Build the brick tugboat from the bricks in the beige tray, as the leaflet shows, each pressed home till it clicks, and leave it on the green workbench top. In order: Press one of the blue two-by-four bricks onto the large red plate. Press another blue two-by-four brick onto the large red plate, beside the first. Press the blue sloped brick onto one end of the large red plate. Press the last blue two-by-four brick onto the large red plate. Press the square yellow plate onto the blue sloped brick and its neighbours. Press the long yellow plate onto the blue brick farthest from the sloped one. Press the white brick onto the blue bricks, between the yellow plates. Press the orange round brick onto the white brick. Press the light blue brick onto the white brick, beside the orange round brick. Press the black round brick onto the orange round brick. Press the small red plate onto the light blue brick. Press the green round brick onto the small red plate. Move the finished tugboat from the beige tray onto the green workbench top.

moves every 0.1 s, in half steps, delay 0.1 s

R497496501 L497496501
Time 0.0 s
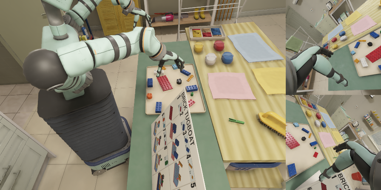C548 R514613382500600500593500537081t513490603i518589604m503590605e437555325 L487609477500600500407500463081t513510603i518411604m503410605e430571534

R496488500 L496490500e493482496
R493472500e503488490 L493474500e477444491
R491456499501500498500e506478485 L493456500501500498500e469420486
R492450498e510470487 L494448499e471420483
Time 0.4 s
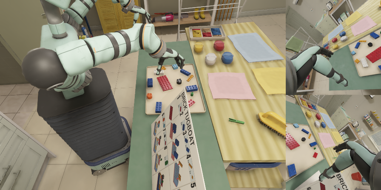C548 R514607382500600501593500537081t513490603i518589604m503590605e437553323 L487604476500600500407500463081t513510603i518411604m503410605e425559532

R496454500e511468493 L496454500e477432484
R499466502e514468496 L501466503e482444487
R503484502e513480498 L504484505e489462491
Re510494499 L501498505499500502500e496484495
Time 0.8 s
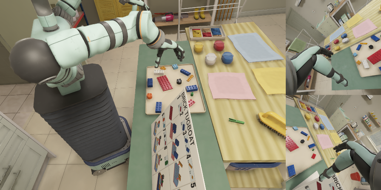C548 R514600382500600501593500537081t513490603i518589604m503590605e439546322 L486596476500600500407501463081t513510603i518411604m503410605e421546529

Le498498499
hold
hold
R495494501 L496494500
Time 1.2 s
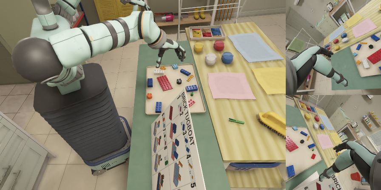C548 R514601382500600501593500537081t513490603i518589604m503590605e439547322 L487597477500600500407500463081t513510603i518411604m503410605e421546529

B500499497
B500496488
B501492474
R499498495499500502500 B501487461
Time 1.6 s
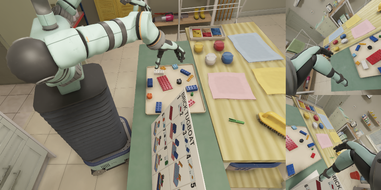C548 R512600376500600500594500533081t513490603i518589604m503590605e435547318 L489597472500600500406500467081t513510603i518411604m503410605e426546525

R500498493 B501484450
L500496493 B502481441
B502478434
B501477429
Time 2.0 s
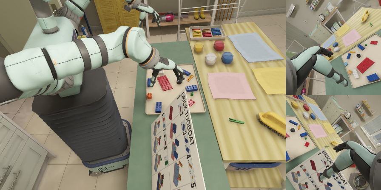C548 R505600345499600500599501516081t513490603i518589604m503590605e419546303 L499597444500600500401500484081t513510603i518411604m503410605e446546508

B501477427
B501477428
B502477431
B502479437
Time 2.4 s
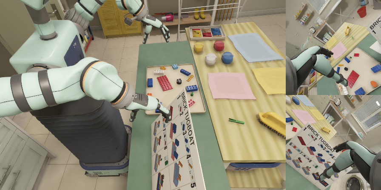C548 R488600310500600500600501494081t513490603i518589604m503590605e395546288 L503597407500600500400500506081t513510603i518411604m503410605e466546483

B501482445
B501486455
B501489466
B501493479
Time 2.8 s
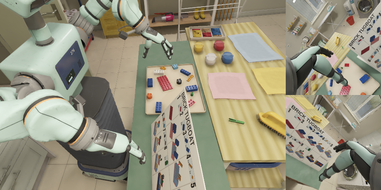C548 R473600290500600501598501479081t513490603i518589604m503590605e378546282 L502597383500600501402500520081t513510603i518411604m503410605e476546464

hold
hold
hold
hold
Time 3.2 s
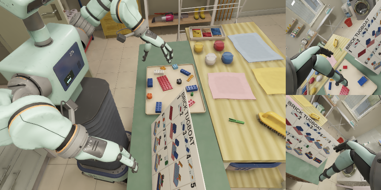C548 R471600289499600500598501478081t513490603i518589604m503590605e376546281 L502597382500600500402500522081t513510603i518411604m503410605e477546462

hold
hold
L496500502
L495512509502500501500e513522501
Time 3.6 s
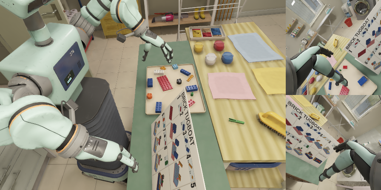C548 R471600288500600501598501478081t513490603i518589604m503590605e376546281 L502597382500600500402500522081t513510603i518411604m503410605e477546462

L491528515505500503500e528548503
L489542522504498505500e539576505
L492544525e543598514
Re503500499 L495540532500496500500e538608518
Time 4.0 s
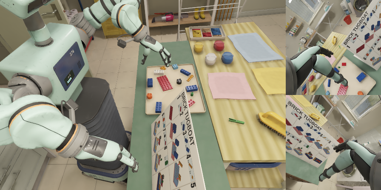C548 R471600288499600500598501478081t513490603i518589604m503590605e376546281 L500605385497600503402497521081t513510603i518411604m503410605e484561464

L500532535498492496500e527604521
L506524534496490495500e518594517
L505512526495492497500e508564514
L501506514e502530508
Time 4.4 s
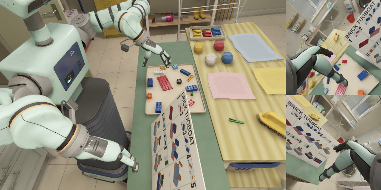C548 R471600288500600500598501478081t513490603i518589604m503590605e376547281 L501611392500600500401500515081t513510603i518411604m503410605e488580469

L500500504e501510498
hold
hold
hold
